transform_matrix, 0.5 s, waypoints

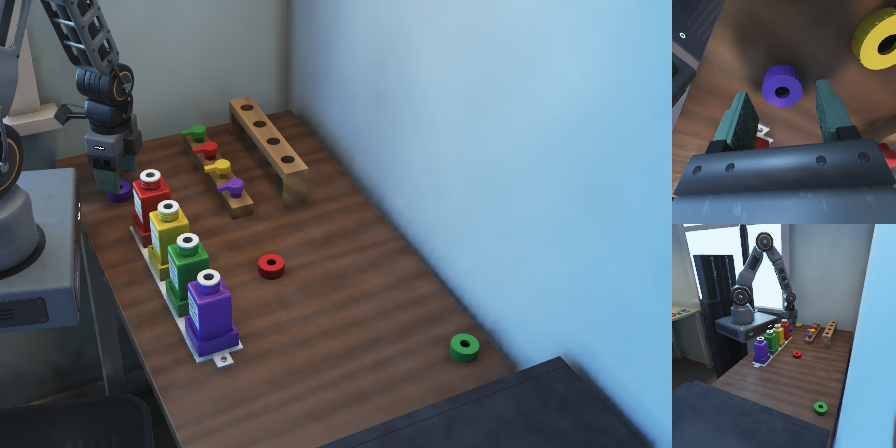R 243 242 807, 0 0 -100, 43 90 0, 60. Base. Camera 313 -1093 1728, 19 76 -62, 98 -21 5
matrix: -0.903 0.429 0.001 0.243 0.429 0.903 0.004 0.242 0.001 0.004 -1.000 0.807; gripper: 0.060
base: 0.000 0.000 0.000

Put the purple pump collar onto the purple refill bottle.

matrix: -0.903 0.430 0.001 0.244 0.430 0.903 0.004 0.240 0.001 0.004 -1.000 0.777
